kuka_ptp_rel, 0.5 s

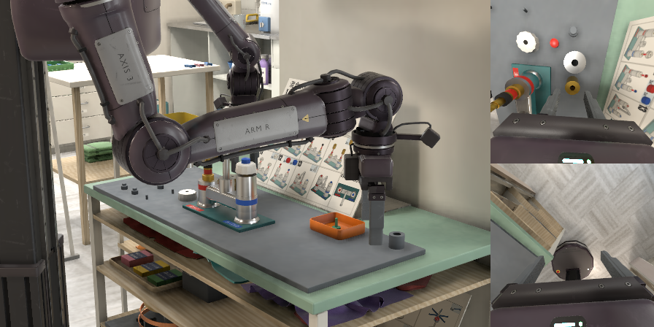R joints 12 -5 -26 87 7 -100 19, 477 -37 178, 0 0 -100, 0 -100 0, 110. L joints 6 87 -60 72 -38 11 29, 243 635 96, 0 0 -100, 77 63 0, 46. Torso joints 931. Base. Camera 335 -1282 608, -5 97 -25, 100 4 -2

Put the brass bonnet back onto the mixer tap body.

L: PTP_REL {A1 1.05, A2 -7.16, A3 0.00, A4 -7.92, A5 -0.38, A6 -0.90, A7 -3.98}
